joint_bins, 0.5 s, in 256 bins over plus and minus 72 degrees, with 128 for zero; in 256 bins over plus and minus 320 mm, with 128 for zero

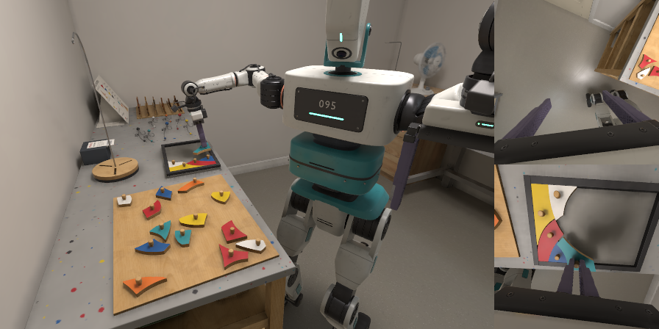R joints 88 135 -94 107 -89 93 8, 68 -611 79, -12 9 -99, -59 -81 0, 13. L joints -22 132 38 100 129 -91 32, 409 318 311, 0 0 -100, 0 -100 0, 128. Torso joints 336. Base. Camera 850 295 573, -69 -57 -46, -63 78 -2

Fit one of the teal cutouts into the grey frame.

128 127 126 128 127 126 128 1 128 128 128 128 128 128 128 255 128 128 128 128
